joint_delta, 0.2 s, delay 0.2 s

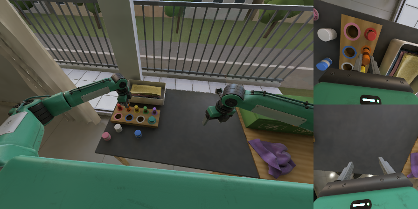R joints 70 60 -85 124 74 -85 51, 456 -261 180, 0 0 -100, 23 -97 0, 80. L joints 58 44 -73 93 67 -85 -42, 595 252 94, -1 -1 -100, 100 1 -1, 22. Torso joints 639. Base. Head 5 52. Camera 130 6 721, 61 5 -79, 9 -100 0

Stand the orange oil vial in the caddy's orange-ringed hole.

L497499499497498504499491 B500500500
